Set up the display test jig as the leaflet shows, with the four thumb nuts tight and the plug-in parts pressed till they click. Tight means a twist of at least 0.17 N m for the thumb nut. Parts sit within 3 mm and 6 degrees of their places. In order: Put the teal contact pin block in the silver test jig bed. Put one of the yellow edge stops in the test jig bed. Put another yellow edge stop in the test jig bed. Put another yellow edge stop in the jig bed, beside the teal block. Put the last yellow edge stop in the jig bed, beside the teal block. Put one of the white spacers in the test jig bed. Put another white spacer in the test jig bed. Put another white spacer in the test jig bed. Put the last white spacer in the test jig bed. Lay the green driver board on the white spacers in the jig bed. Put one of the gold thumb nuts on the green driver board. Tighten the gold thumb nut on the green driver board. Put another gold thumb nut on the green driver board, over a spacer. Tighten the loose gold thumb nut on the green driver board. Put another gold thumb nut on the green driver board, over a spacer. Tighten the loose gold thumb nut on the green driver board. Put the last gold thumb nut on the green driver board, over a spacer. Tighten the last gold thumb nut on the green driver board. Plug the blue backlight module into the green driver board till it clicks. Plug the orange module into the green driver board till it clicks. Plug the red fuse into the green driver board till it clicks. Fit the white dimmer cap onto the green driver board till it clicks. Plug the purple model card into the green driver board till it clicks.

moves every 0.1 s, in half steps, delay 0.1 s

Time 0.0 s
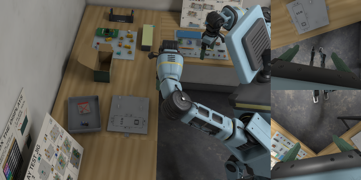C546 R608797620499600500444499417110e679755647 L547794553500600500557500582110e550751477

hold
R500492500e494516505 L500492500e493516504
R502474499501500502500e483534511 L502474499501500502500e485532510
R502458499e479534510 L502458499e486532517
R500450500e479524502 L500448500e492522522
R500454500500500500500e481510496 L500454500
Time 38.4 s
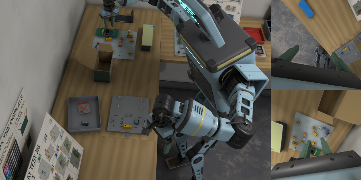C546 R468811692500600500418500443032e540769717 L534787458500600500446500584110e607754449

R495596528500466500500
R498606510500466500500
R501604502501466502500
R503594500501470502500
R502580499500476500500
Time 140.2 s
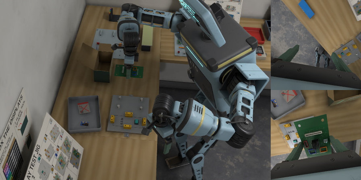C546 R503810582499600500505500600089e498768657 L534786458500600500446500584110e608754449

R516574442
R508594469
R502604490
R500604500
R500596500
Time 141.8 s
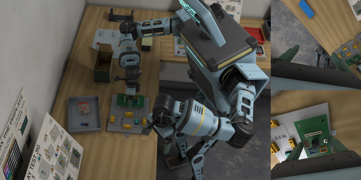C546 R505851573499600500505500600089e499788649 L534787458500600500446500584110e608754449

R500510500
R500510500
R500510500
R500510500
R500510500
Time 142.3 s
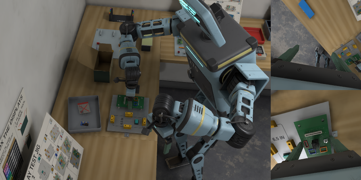C546 R505853573499600500505500600089e499790649 L534787458500600500446500584110e608754449

R500510500
R500510500
R501514502
R501516502
R499500498500500500500
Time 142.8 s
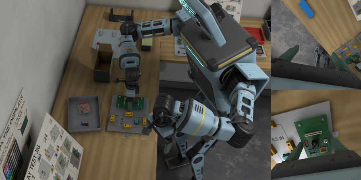C546 R505854573499600500505500600089e500790649 L534786458500600500446500584110e608754449

R500500500
hold
hold
hold
hold
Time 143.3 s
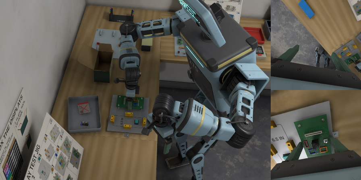C546 R505854573499600499505501600089e500790649 L534787458500600500446500584110e608754449

R500500500500500500510
R501500502500500500508
hold
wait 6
R498482501500498500500
R498460504500492500500
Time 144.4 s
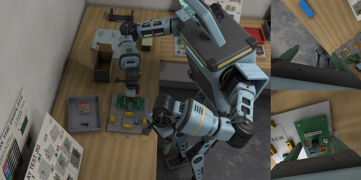C546 R505854573499600500505500600097e499790649 L534787458500600500446500584110e608754449

R495444525500474500500
R493440553500454500460
R488454578500442500460
R486476593500438500460
R486492601502436499462
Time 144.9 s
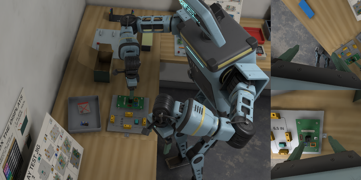C546 R503841586499600499469501595067e501782666 L534787458500600500446500584110e608754449

R486498604502436499500
R484500602500436500500e541476599
R484500602500436500500
R484500602500436500500
R486500604503436500500
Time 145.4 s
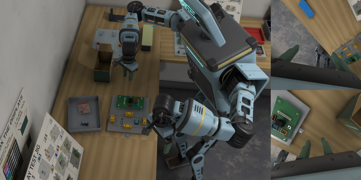C546 R499840613499600499421500562037e512777692 L534786458500600500446500584110e608754449

R488500604503436500500
R490500603502436499500
R494500605500436500500
R498500603500436500500
R505500603500434500500
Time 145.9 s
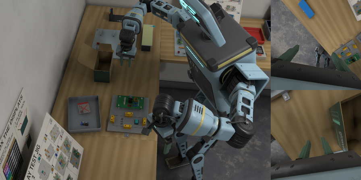C546 R496840641499600499400499507037e532773712 L534787458500600500446500584110e608754449

R508498603502434499500
R514498603503436500500
R517500604501436502500
R518504602500436500500e584486531
R517508601502436499500e579488525
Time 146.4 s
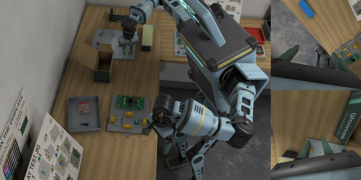C546 R499840669499600500413499450037e555768723 L534787458500600500446500584110e608754449

R515524586502440499500e561494517
R512540571502446499500
R508546543502462499500
R504542517500480500500
R501528504
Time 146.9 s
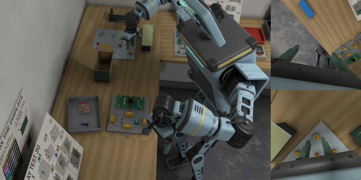C546 R503849687500600500444500417037e563767726 L534786458500600500446500584110e608754449

R500512500
hold
hold
R497510497
R496522495
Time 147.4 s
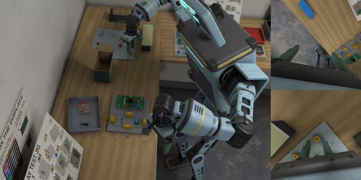C546 R503851687499600500445499416037e562767725 L534786458500600500446500584110e608754449

R497526497
R499522498
R500512500
R500504500
hold
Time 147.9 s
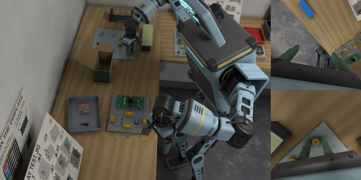C546 R502856687500600500445500416037e560767725 L534787458500600500446500584110e608754449

R500500500500500500464
hold
hold
hold
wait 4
R500478500
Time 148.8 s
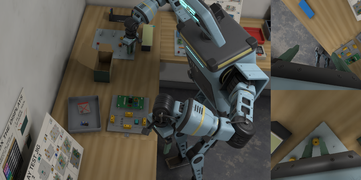C546 R502857687500600500445500416023e560767725 L534787458500600500446500584110e608754449

R499454496500496500500
R495434478500486500500
R491430455500478500500
R488448429500474500500
R484470409502472499500
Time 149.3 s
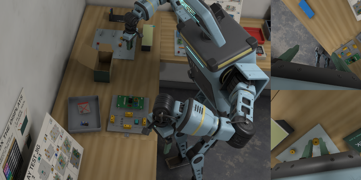C546 R501842678499600500457499410023e559767724 L534786458500600500446500584110e608754449

R482488398502472499500
R482496395500472500500
R485500395498470501500
R488500395498470501500
R488502395500472500500e412512446
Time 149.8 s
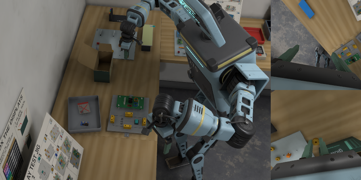C546 R496840650499600500483500401023e536772715 L534787458500600500446500584110e608754449

R488500395500472500500e412510433
R488498395500472500500
R492502394499472498500
R490502396500472500500
R490500396498470501500
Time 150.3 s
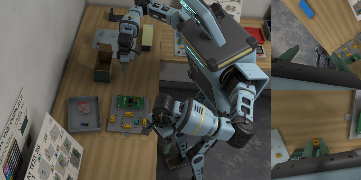C546 R494840622500600501510501400023e514776695 L534787458500600500446500584110e608754449

R490500396498470501500
R490500396500472500500e447504406
R490500396500472500500e453502401
R489504397500472500500e462504402
R491510408500474500500
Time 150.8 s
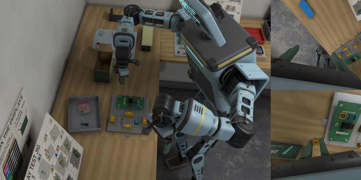C546 R491841594500600501536501407023e501778669 L534787458500600500446500584110e608754449

R494516424498480501500
R496524451498488501500
R498530476498494501500
R498520491
R499508498
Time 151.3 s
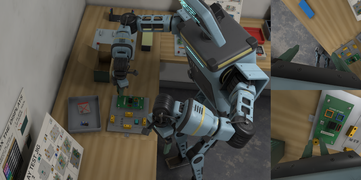C546 R490846582499600501546501411023e499781657 L534787458500600500446500584110e608754449

hold
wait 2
R503502500499500498500
R504504502
R504504502
R501506502
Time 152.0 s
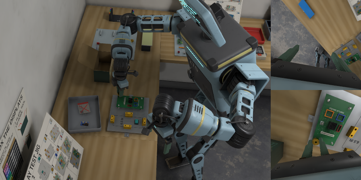C546 R490847582499600500546500411023e499782658 L534787458500600500446500584110e608754449

R500508500
R500510500
R502510499
R500510500
R503512500
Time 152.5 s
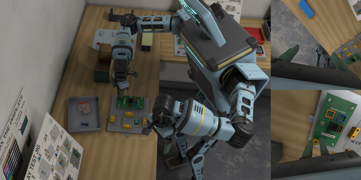C546 R490849582499600500546500411023e499783658 L534787458500600500446500584110e608754449

R503512500
R500500500
R503500500
hold
hold
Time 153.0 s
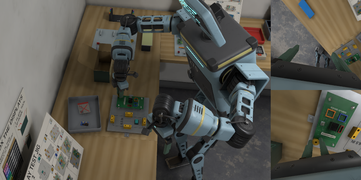C546 R490849582499600500546500411023e499783658 L534787458500600500446500584110e608754449

hold
hold
R503500500500526497500
R503500500500556497500
R503500500500584500500
R503500500500600500500
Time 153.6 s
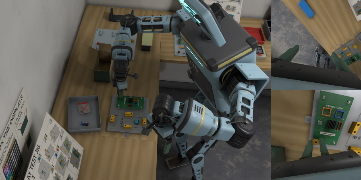C546 R490849582500600500520500402023e499784658 L534787458500600500446500584110e608754449

R503500500499608498500
R503500500499610498500
R503500500500610500500e501504502
R503500500500610500500
R503500500500612500500
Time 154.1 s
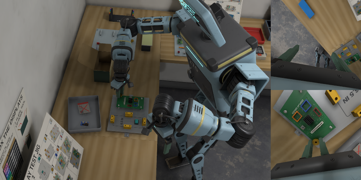C546 R490849582499600500429499429023e500787658 L534786458500600500446500584110e608753449

R503500500500612500500
R503500500499610498500
R503500500499610498500
R504500502502610499500
R504500502502610499500e502508499
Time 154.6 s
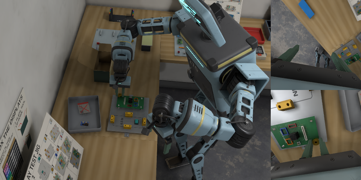C546 R490849582499600499403500523023e501791658 L534787458500600500446500584110e608754449

R504500502500610497500
R504500502500610497500
R504500502502612499500
R504500502500612500500
R504500502500610500500
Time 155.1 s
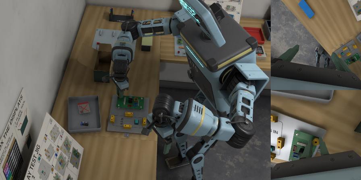C546 R490849582499600500468500595023e502794658 L534787458500600500446500584110e608754449

R506500500500610497500e504510499
R506500500500610497500
R506500500500610497500
R506500500500610497500
R506500500502608499500
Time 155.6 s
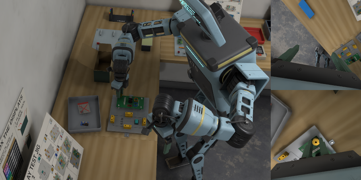C546 R490850582499600500563501577023e503798658 L534787458500600500446500584110e608753449

R506500500502592499500
R504500499500568497510
R504500499499514498508
R503500500499460498500
R498498501500422500500e491480502
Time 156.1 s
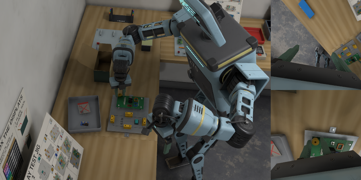C546 R490850582500600499592501538031e504800658 L534787458500600500446500584110e608753449

R500500500500402500500
R500500500500392500500
R500500500500390500500
R500500500500390500500
R500500500500390500500
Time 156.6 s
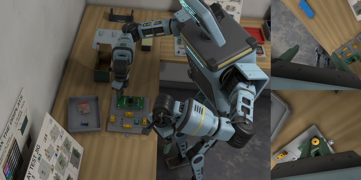C546 R490850582500600500525500597031e502795658 L534786458500600500446500584110e608754449

R500500500500392500500
R498498501500392500500
R500500500500390500500
R500500500499390498500e496482501
R500500500499390498500
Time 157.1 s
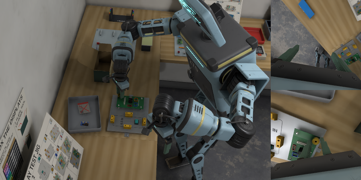C546 R490850582500600500431500572031e501791658 L534787458500600500446500584110e608754449

R498500501498392501500
R500500500498392501500
R500500500500390500500
R502500499500390500500
R502500499500390500500
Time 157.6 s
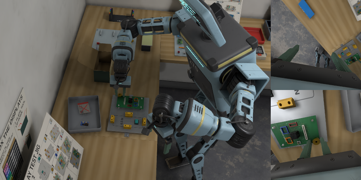C546 R490850582500600500402500479031e500788658 L534787458500600500446500584110e608753449

R500500500500390500500
R500500500500392500500e496484498
R500500500500392500500
R500498500500390500500
R500500500500390500500
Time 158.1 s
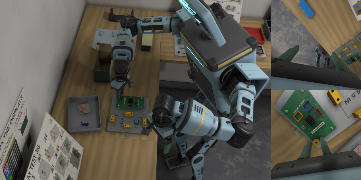C546 R490850582500600500466500406031e500785658 L534787458500600500446500584110e608754449

R500500500500392500500
R500500500502390499500
R500500500502390499500
R500500500500390500500
R500500500500394500500
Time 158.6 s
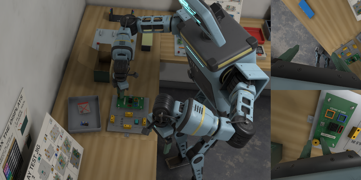C546 R490850582500600500562500421031e499783658 L534787458500600500446500584110e608754449

R500500500500410500500e497486500
R500500500499430498500
R500498500500460500500
R498500501500486500500
hold
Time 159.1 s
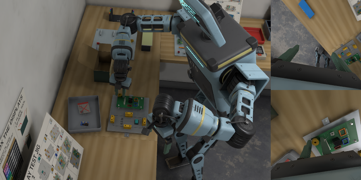C546 R490849582500600500596500473031e499781657 L534787458500600500446500584110e608754449

hold
R500500500500528500470
R500500500500558500500
R500500500500582500500
R503500500500600500500
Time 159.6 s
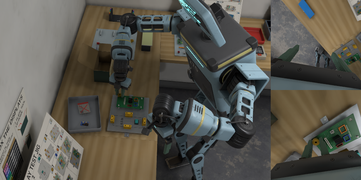C546 R490849582500600500585500447023e499782658 L534787458500600500446500584110e608754449

R502500499500608500500
R502500499502610499500
R502500499502610499500e502504499
R503500500500610500500
R503500500500608500500
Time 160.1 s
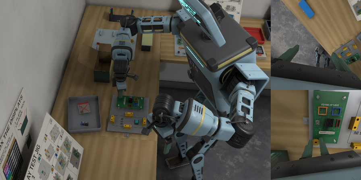C546 R490850582500600500502500400023e500785658 L534786458500600500446500584110e608753449

R501500502500608500500
R501500502500610500500
R501500502500610500500
R501500502500610500500e501506502
R501500502502610499500
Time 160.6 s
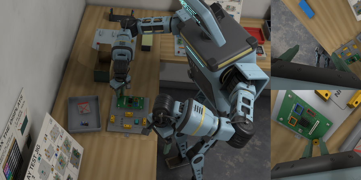C546 R490850582500600500416499445023e500788658 L534787458500600500446500584110e608753449

R504500502502610499500
R504500502500610500500
R504500502500610500500
R504500502502610499500
R504500502502608499500e501508502
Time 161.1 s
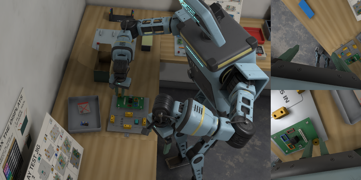C546 R490850582499600500410500543023e501791658 L534787458500600500446500584110e608753449

R504500502500608500500
R504500502499610498500
R506500500500610497500
R506500500500610497500
R506500500500610497500
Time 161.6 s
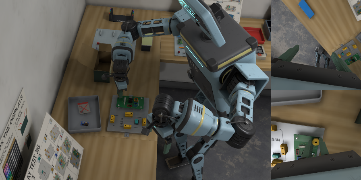C546 R490850582499600500488500599023e502795658 L534787458500600500446500584110e608754449

R506500500502608499500e504510499
R506500500502608499500
R506500500499610498500
R506500500499606498500
R504500499500590497500
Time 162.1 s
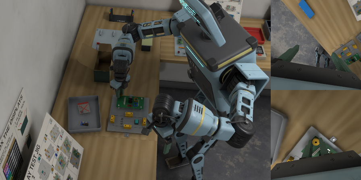C546 R490850582499600500578501562023e504799658 L534787458500600500446500584110e608753449

R504500499500566497510
R504500499500514497508
R504500499500460500500
R500500500500420500500
R500500500500400500500e491478502
